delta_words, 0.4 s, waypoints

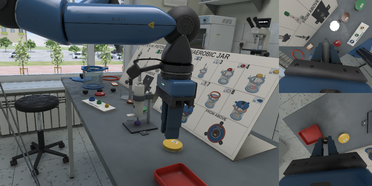R 79 202 415, 0 100 0, -24 0 97, 19. L -101 40 1020, 16 98 7, -49 14 -86, 25. Base. Camera 304, 1 27 96, 100 -5 0

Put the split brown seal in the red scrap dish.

R right 20 down 37 near 62 tipaway 0 close 19 L right 0 close 24 B500500500
